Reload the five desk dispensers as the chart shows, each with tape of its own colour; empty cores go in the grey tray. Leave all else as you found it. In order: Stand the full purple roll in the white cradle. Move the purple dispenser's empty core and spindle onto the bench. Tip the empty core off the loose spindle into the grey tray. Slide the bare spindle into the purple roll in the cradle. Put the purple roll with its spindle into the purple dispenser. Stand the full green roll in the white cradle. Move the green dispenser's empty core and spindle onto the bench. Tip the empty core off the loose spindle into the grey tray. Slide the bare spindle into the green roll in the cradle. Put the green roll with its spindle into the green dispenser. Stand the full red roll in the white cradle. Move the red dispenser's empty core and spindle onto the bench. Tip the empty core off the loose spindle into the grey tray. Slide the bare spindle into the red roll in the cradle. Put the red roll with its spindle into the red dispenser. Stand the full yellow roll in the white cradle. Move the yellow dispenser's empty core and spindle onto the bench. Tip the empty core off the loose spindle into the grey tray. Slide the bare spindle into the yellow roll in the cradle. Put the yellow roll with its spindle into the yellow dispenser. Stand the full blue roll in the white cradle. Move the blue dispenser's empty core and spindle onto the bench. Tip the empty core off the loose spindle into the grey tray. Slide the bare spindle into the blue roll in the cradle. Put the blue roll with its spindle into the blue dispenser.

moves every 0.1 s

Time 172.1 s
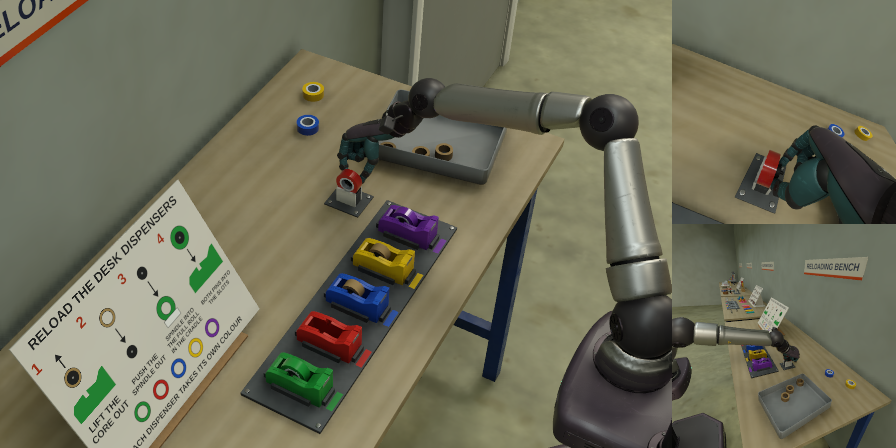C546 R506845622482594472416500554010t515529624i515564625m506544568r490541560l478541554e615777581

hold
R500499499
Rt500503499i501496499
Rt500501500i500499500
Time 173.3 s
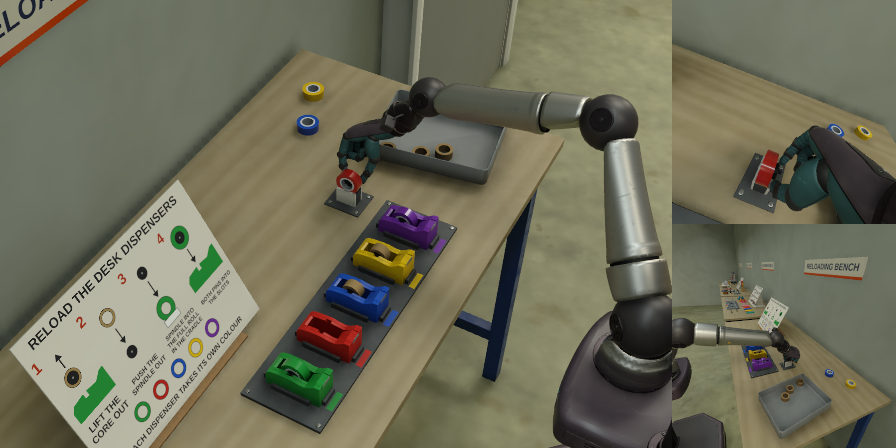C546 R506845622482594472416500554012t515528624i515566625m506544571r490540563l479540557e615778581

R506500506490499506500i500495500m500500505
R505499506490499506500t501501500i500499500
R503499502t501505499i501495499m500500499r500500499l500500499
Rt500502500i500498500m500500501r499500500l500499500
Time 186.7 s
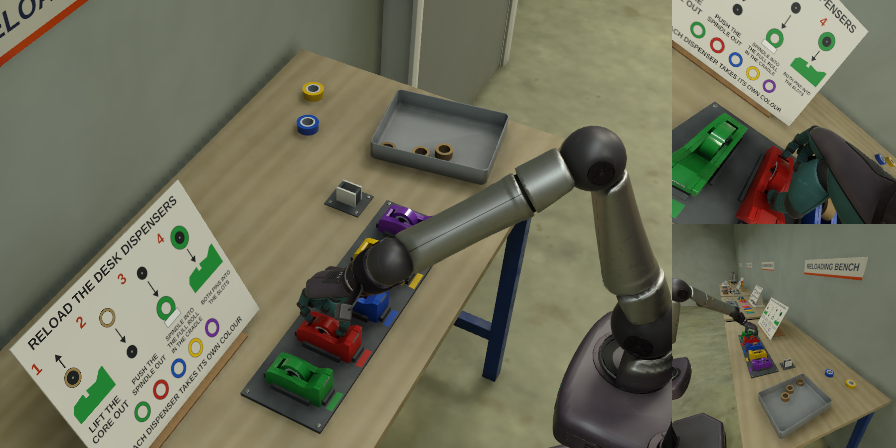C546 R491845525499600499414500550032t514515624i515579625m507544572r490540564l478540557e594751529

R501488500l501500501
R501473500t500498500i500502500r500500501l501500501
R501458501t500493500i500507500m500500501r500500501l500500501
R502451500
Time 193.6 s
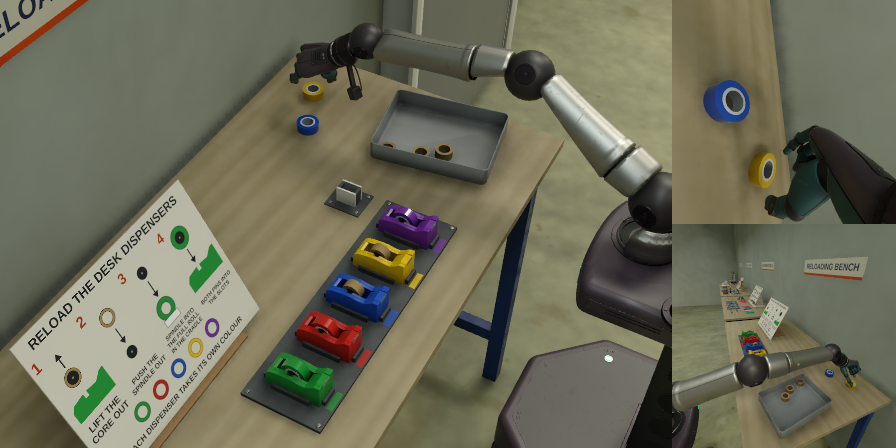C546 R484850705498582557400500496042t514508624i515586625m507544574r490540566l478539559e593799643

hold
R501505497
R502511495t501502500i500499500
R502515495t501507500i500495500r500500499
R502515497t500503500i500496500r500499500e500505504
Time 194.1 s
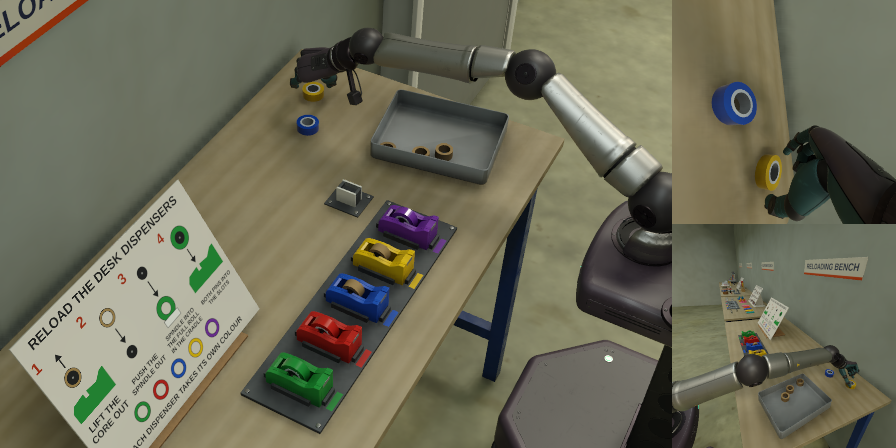C546 R484853704498582557400500496040t515510624i515585625m507544574r490540566l478539559e594798643

R501512499t500506500i500495500r500500499
R501509499t500499500i500499500r500500501
R501505500i500501500
hold
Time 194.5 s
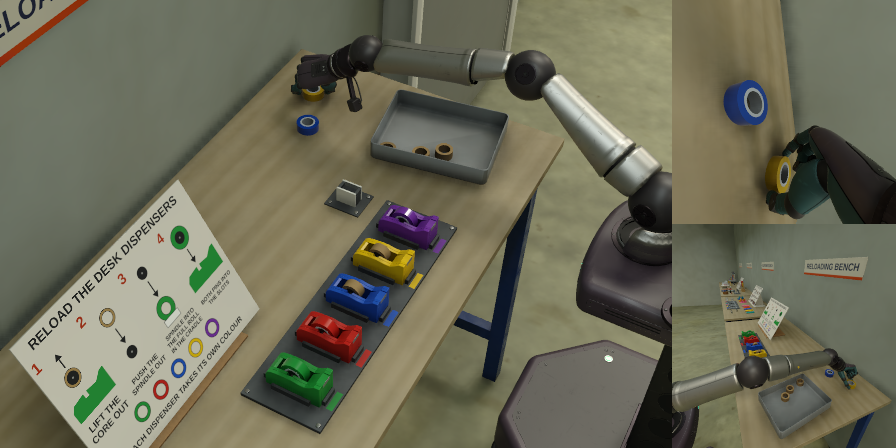C546 R484856704498582557400500496035t515513624i515581625m507544574r490540566l478539559e594800644

Ri500501500
Rt500505500i500495500
hold
Rt500505500i500495500
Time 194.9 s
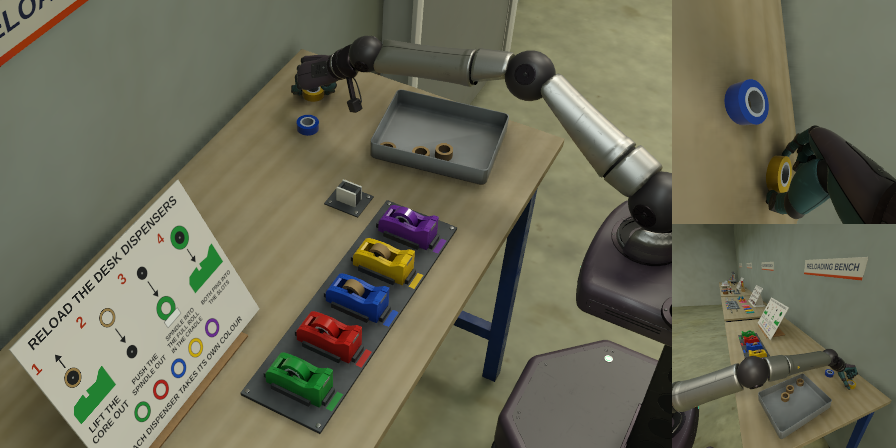C546 R484857704498582557400500496034t515513624i515580625m507544574r490540566l478539559e594800644

Rt500504500i500495500
Rt500501500i500497500
Rt500507499i501492499m500500499r500500498l501500499
Rt501513498i502488498m500500497r500500497l501500497
Rt501515498i502486498
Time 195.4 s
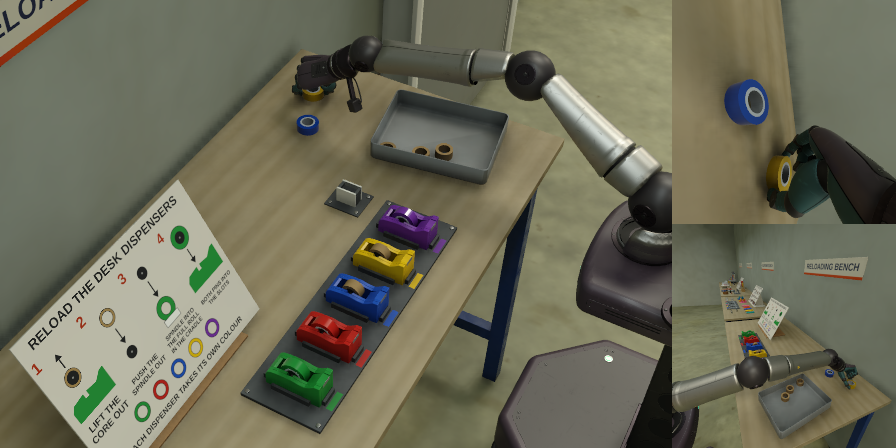C546 R484857704498582557400500496029t515516624i516576625m507544572r490540564l479539557e594800644

Rt501515498i501485498m500500497r500500497
Rt501515498m500500497r500500497l500500498
Ri501485497m500500497l500500498
Rm500500497r500500497l501501498
Rm500500497r500500497l501501498
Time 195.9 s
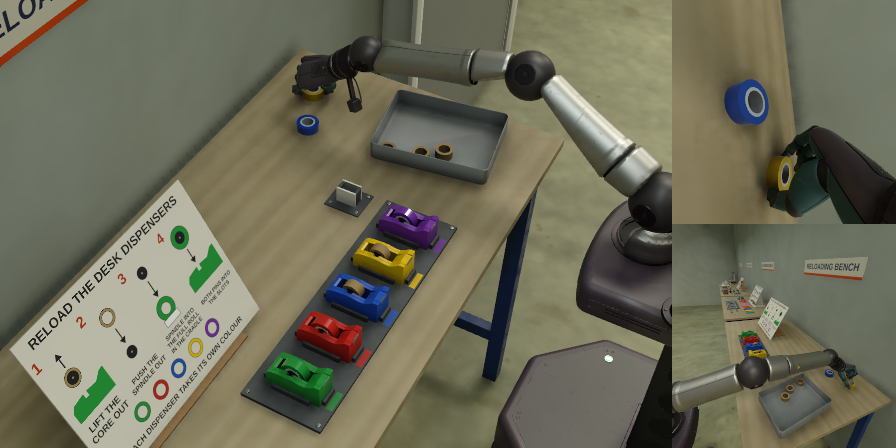C546 R484857704498582557400500496028t515516624i515575625m507544568r490540561l479540554e594800644

hold
R502497499m500500497r500501497l500500498
R502486495498501500500
R504473490495502501500
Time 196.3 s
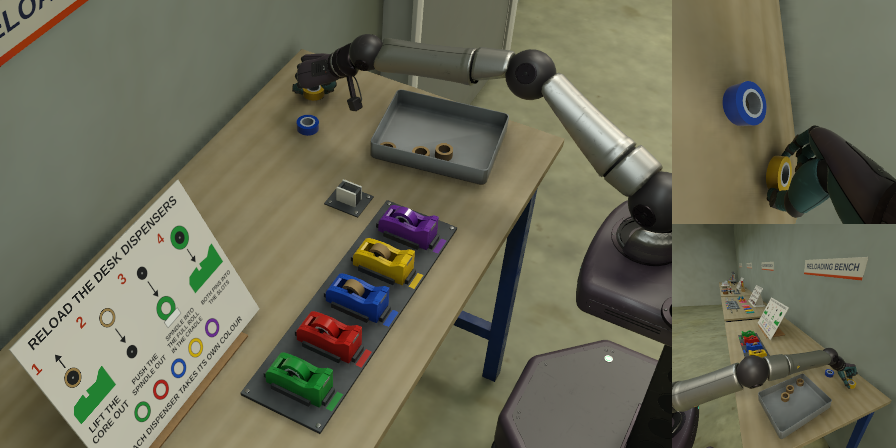C546 R484855703498583556400500497028t515516624i515575625m507544564r491541557l479540552e594799644

R506465479488504503500m500501498r499501499l500501499
R509465470483506504500
R511468463480507505500
R511470461479507505500r500502499l500501499
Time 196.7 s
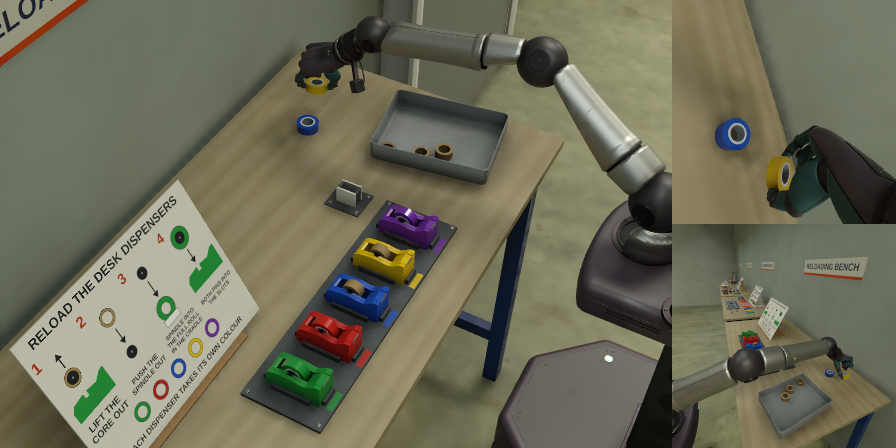C546 R487843692497592539400495504029t515516624i515575625m507545563r490542557l479541551e598791643

R511473461478507505500
R511476460478507505500
R512481458478508505500
R513486456478508505500e522482502
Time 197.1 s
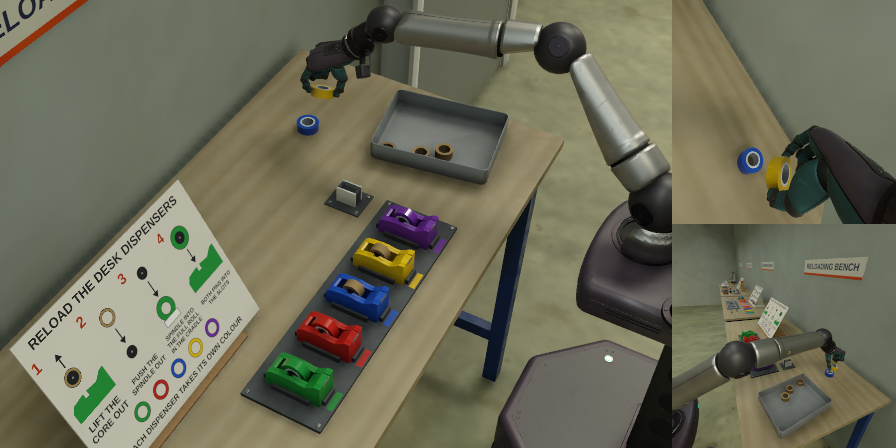C546 R490836677493599515402491515029t515516624i515575625m507545562r490543556l478542550e605782642

R513491455478507505500
R513496454478507505500
R513498454478507505500
R513499453478507505500
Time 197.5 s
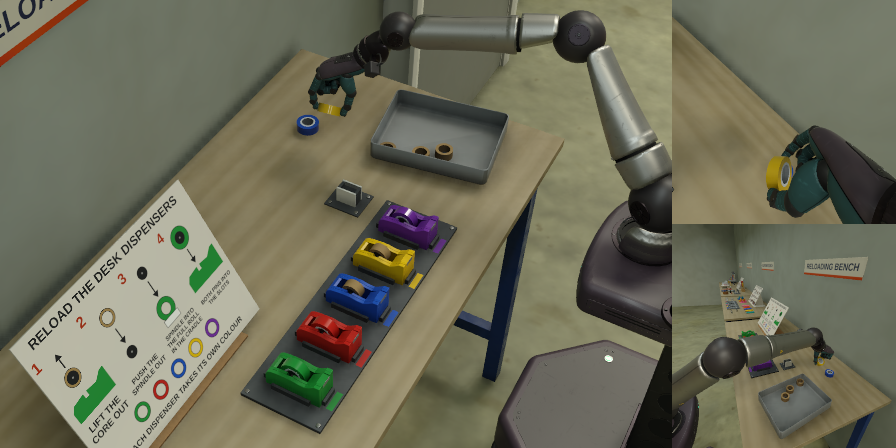C546 R494834660487599490404490526029t515516624i515575625m507545562r490543556l478542550e613776643

R514500453478507505500
R514501453478507505500
R514501453478508505500
R514500453478508506500
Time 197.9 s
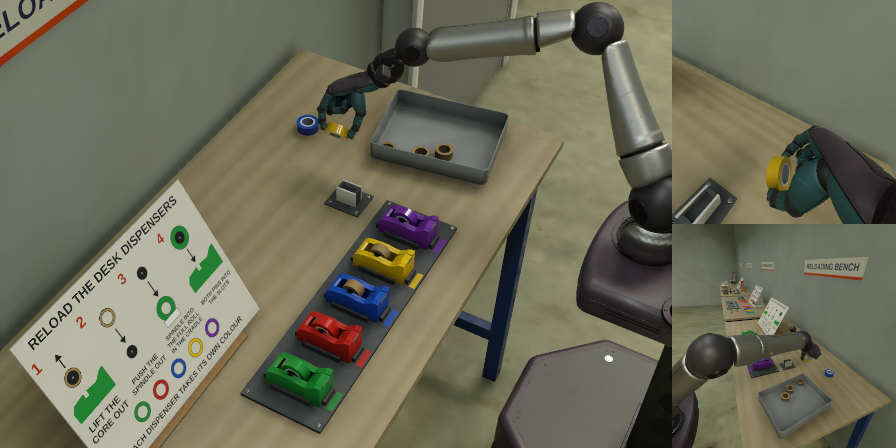C546 R498835643478592466408492537029t515516624i515575625m507545562r490543556l478542550e621771642

R514500453478507506500
R514501453478507505500
R513502455479506505500
R512503458481506504500
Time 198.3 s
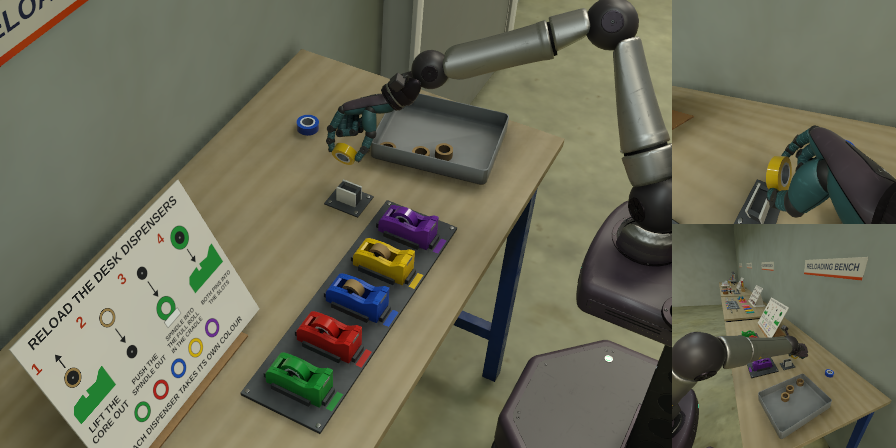C546 R502835626469578446412497547029t515516624i515575625m507545562r490543556l478542550e627768642

R510507467485505504500
R507513477490504502500
R504517488494502501500
R502516495
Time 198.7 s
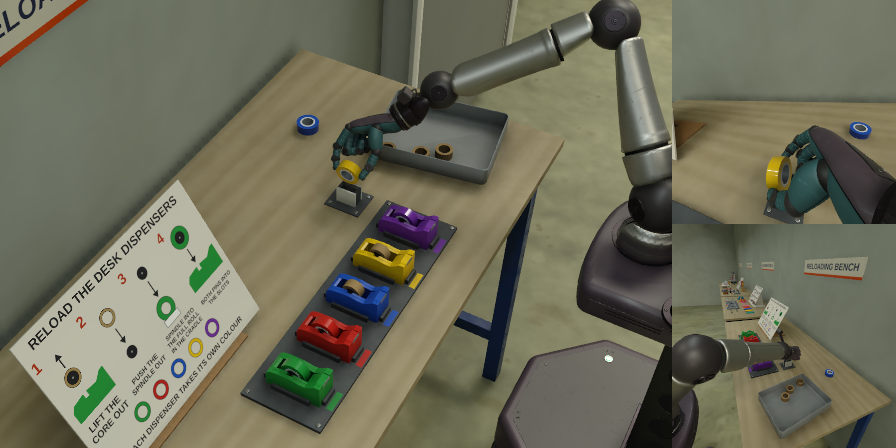C546 R504838618465571439414500551029t515516624i515575625m507545562r490543556l478542550e628769643

R502510499
R502505500
hold
hold
hold
